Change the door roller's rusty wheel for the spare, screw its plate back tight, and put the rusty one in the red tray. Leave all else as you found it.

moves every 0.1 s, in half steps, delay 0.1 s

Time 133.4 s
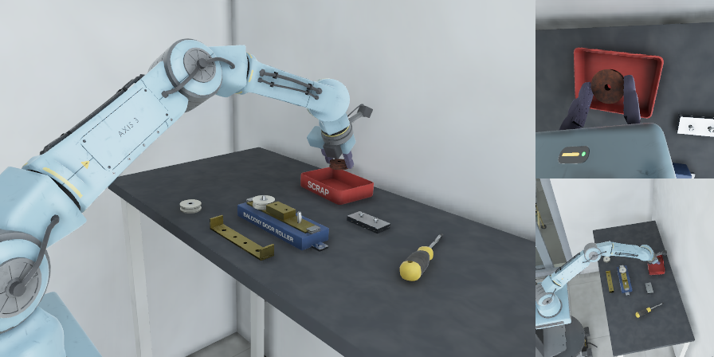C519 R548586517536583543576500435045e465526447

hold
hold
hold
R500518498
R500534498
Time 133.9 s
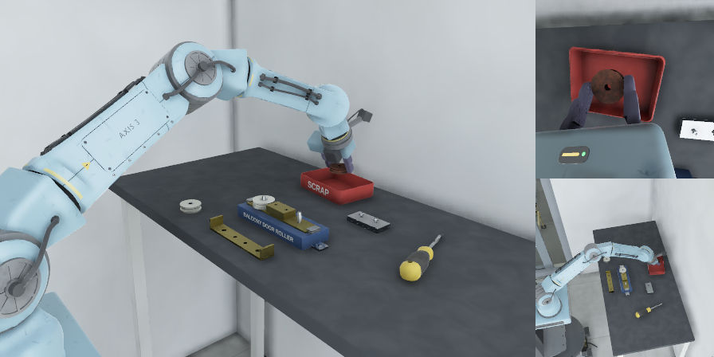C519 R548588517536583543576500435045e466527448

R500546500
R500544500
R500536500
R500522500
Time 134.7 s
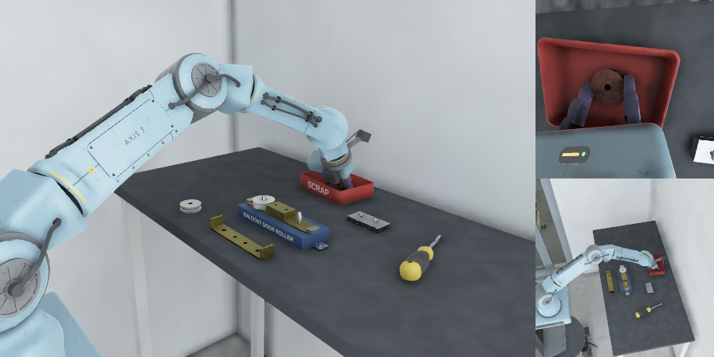C519 R548600517536583543576500435048e467531449

hold
hold
hold
R502480498
R503458495
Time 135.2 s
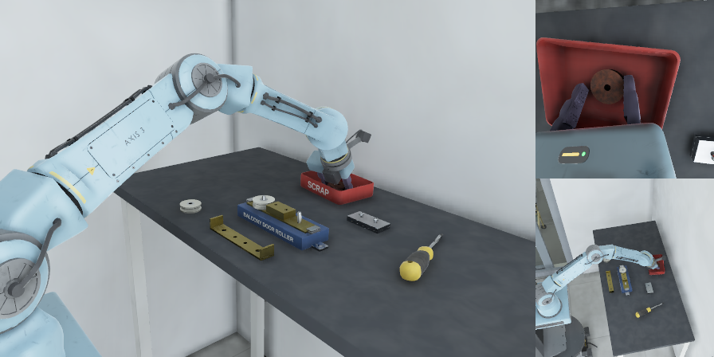C519 R548599516536583543576500435055e467531449

R493432493
R475422492500496500500
R439442481498492500500
R411478468496488503500e445414470
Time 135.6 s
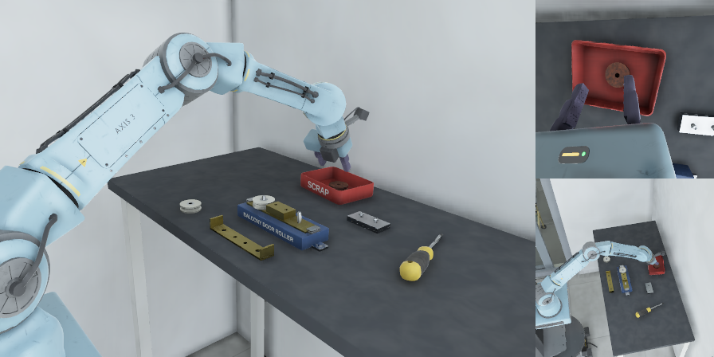C519 R544585515535583544578500437055e464523447

R392496467494486503500e444416464
R390500465494486503500e444426464
R390500467496486503500
R390500465496486503500
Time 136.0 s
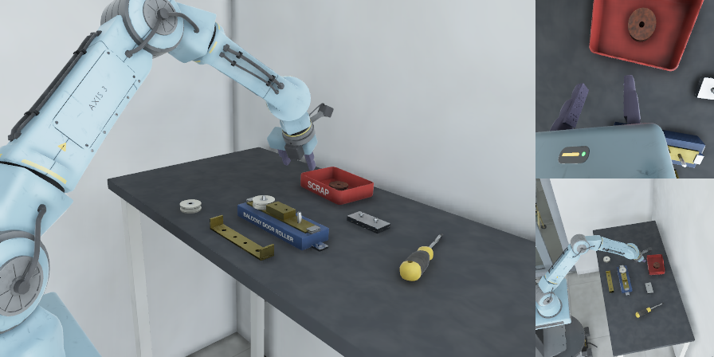C519 R521584507529585544584500445055e452506439

R394500465494486503500
R392502465494486503500
R390502465494486503500
R394500467494488503500
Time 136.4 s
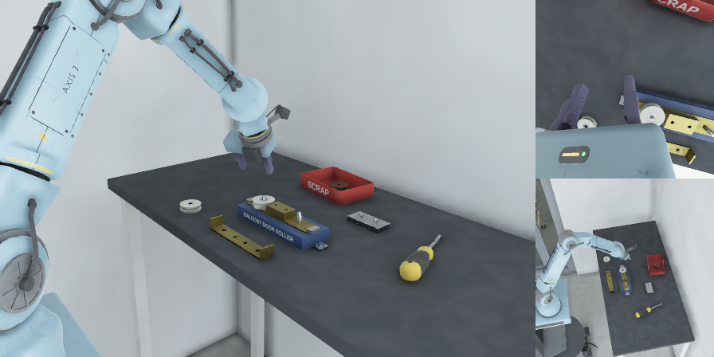C519 R498584500523586544589499455055e440493431

R390500465496486503500
R394502467496486503500
R402510468497488505500
R415520474496490503500
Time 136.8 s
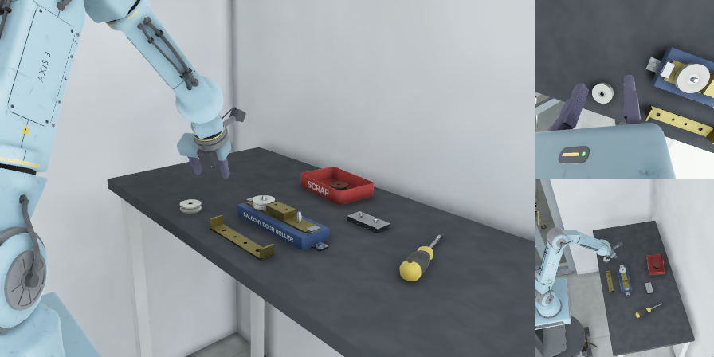C519 R474584493517588544593500464055e430485422

R449530483496494503500
R479536495
R500526500
hold
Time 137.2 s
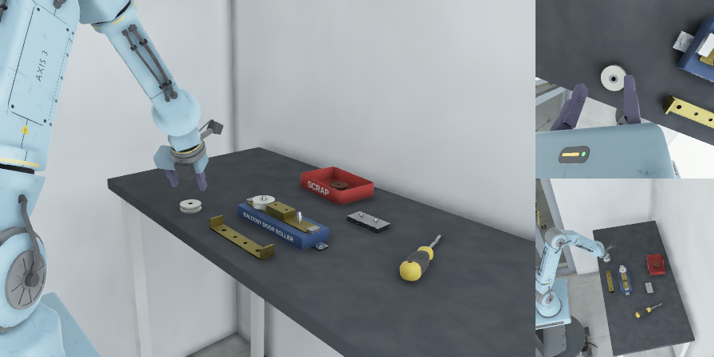C519 R465591490514589543595501467055e429484420

hold
hold
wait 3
R502512500
R502526500
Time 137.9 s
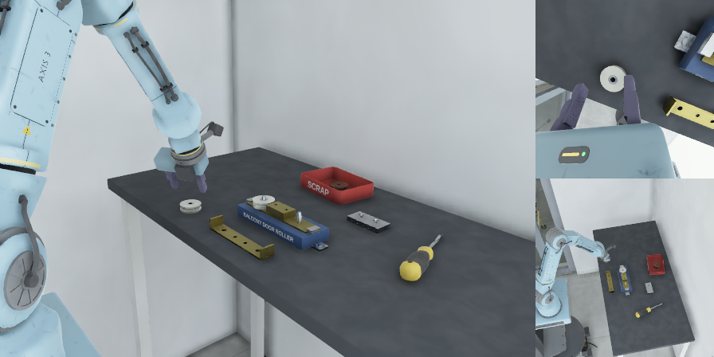C519 R465591490514589543595501467055e430484421

R504536499
R502538500
R498534500
R494524501
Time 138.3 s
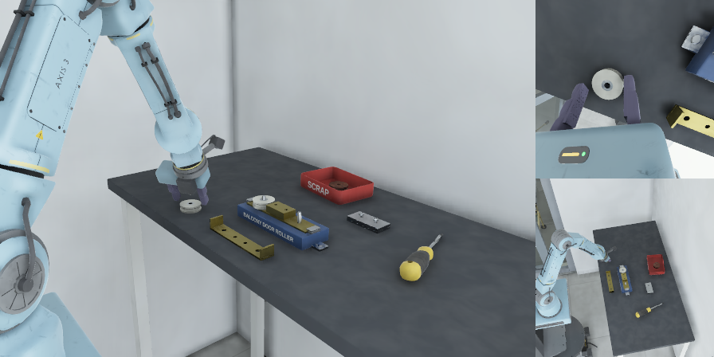C519 R465599490514589543595501467055e436487423

R494512501
R496504501
hold
hold
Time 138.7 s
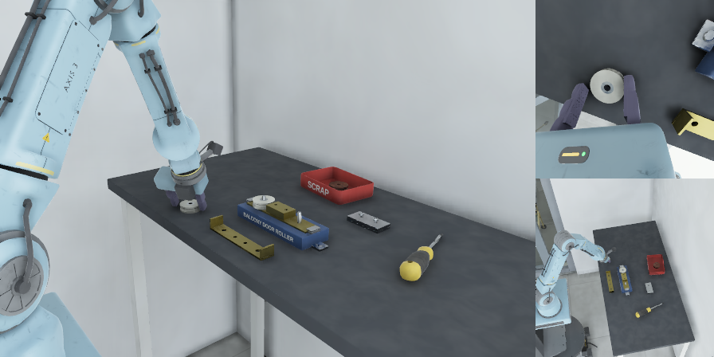C519 R464602490514589543595501467055e440489425

R500500500500500500486
hold
hold
hold
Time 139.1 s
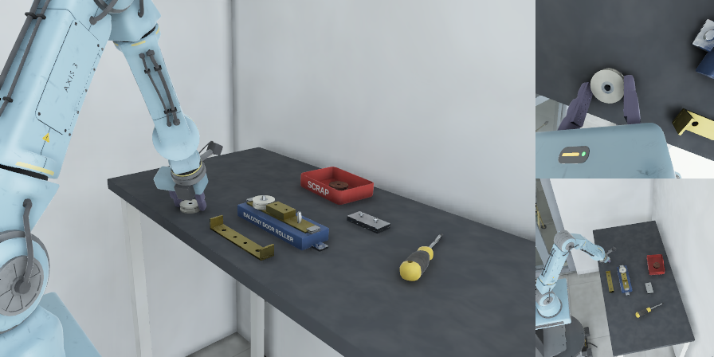C519 R464602490514589543595501467045e440489425

R500500500500500500495
hold
hold
R500480500
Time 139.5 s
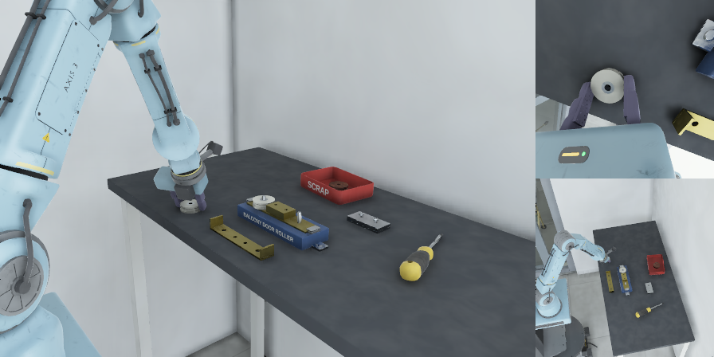C519 R464602490514589543595501467045e440489425

R500456500
R500430500e440472474
R508418499500498498500e444470464
R532426483500492498500e482474456
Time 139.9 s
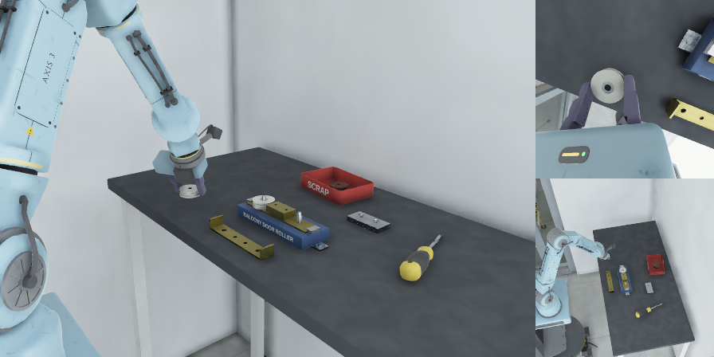C519 R465590490514589543595501468045e431485421

R556446470500484500500e524480456
R579470460500478502500e548490467
R585490457500474500500e557500478
R588500455500474500500
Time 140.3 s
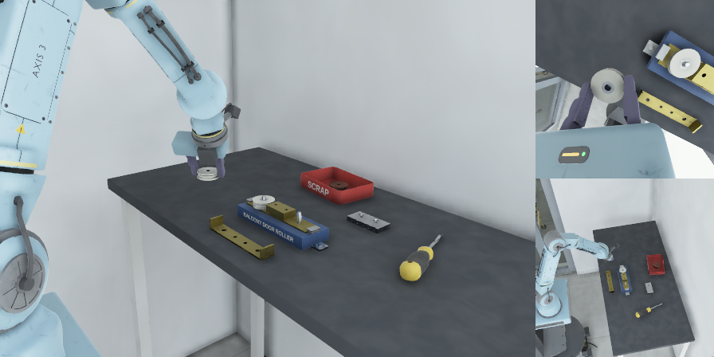C519 R477580483508589545598501481045e433481413

R592500452500474500500
R590500453500474500500
R592502452500474500500
R592500452500474500500
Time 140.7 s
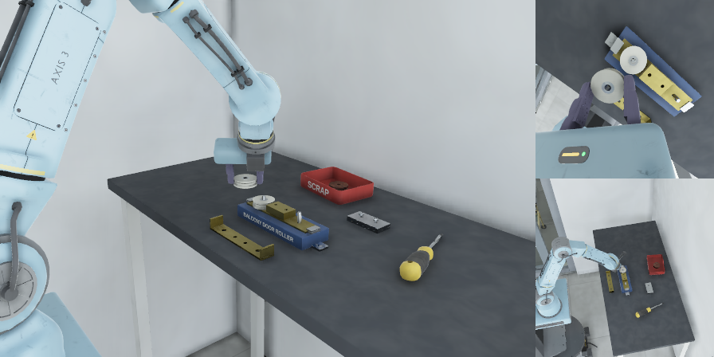C519 R497580472499589545600501500045e447483409

R590502453500474500500
R586506453500476500500
R575514461500478500500
R547526475500486500500
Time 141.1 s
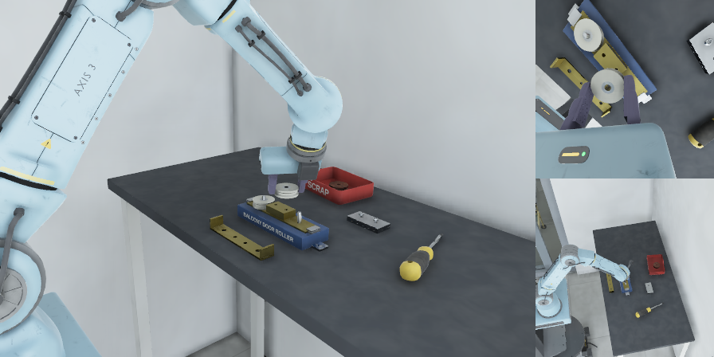C519 R516581462491589544598501519045e461488406

R519534491
R500522500
hold
R500500500
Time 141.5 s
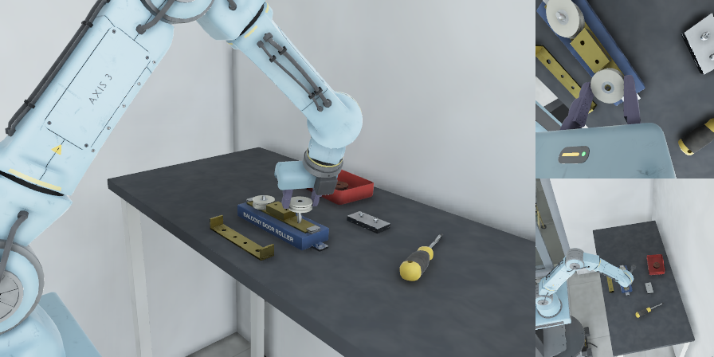C519 R521587460489589544597501523045e468492407

hold
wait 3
R500502500
R500506500
R500510500
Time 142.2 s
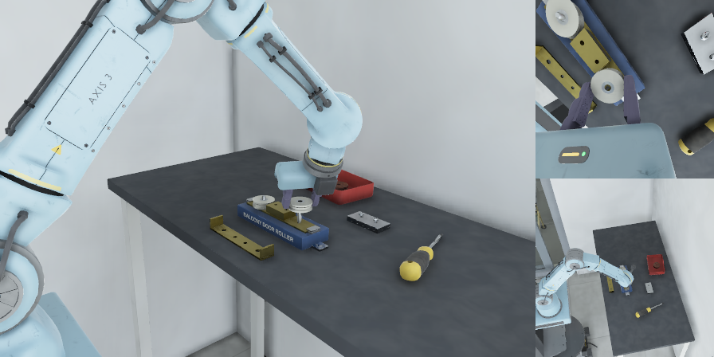C519 R521587460489589544597501523045e469492407

R500510500
R500510500
R500510500
R500510500
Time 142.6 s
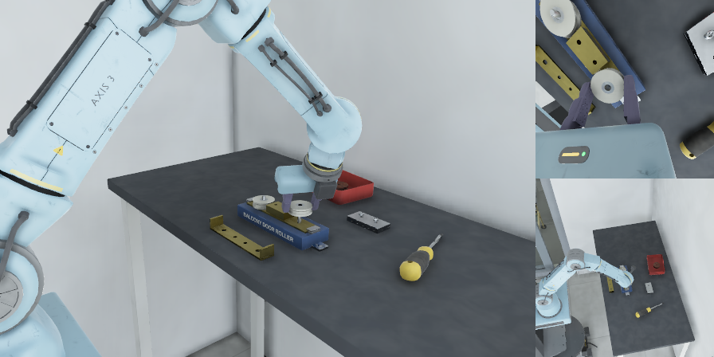C519 R521589460489589544597501523045e470493407

R500510500
R500508500
R500510500
R500510500
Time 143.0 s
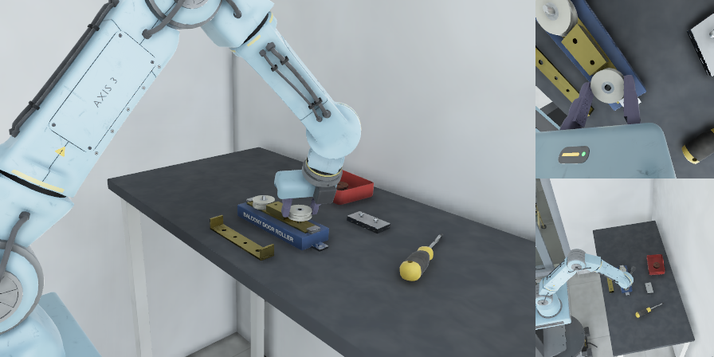C519 R521591460489589544597501523045e470494408

R502510500
R500510500
R500510500
R500510500
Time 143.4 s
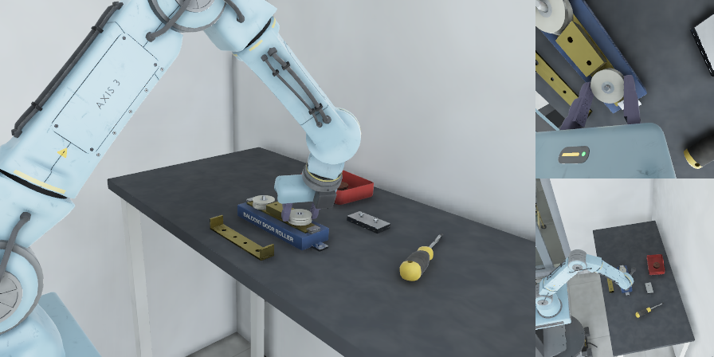C519 R521593460489589544597501523045e471494408

R500510500
R500510500500498500500
R500500500500500500500
hold
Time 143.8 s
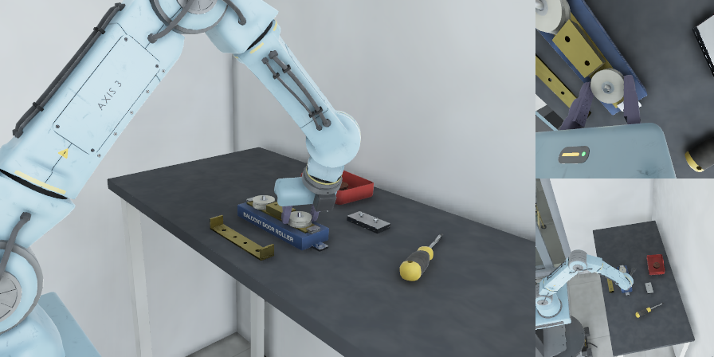C519 R521594460488589544597501523045e472495408

hold
hold
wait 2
R500500502500498500510
R500500502500498500509
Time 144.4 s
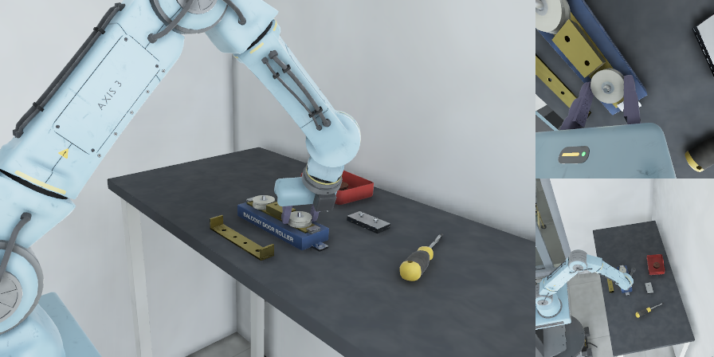C519 R521594460489589544597501523045e472495408

hold
hold
hold
hold
R504482499
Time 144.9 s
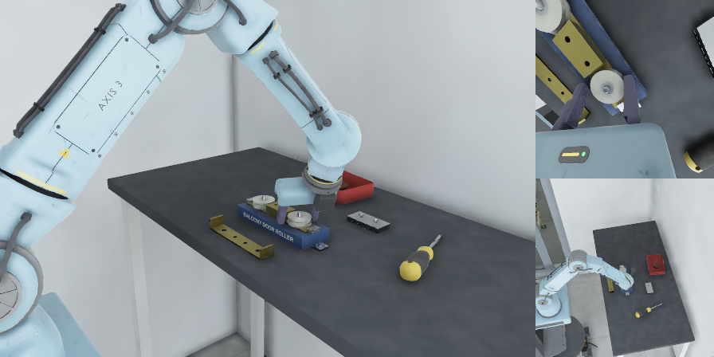C519 R521594460488589544597501524054e472495408

R502464500498500498485
R480454499491492495500
R453456495482480490500
R430474492474472486500
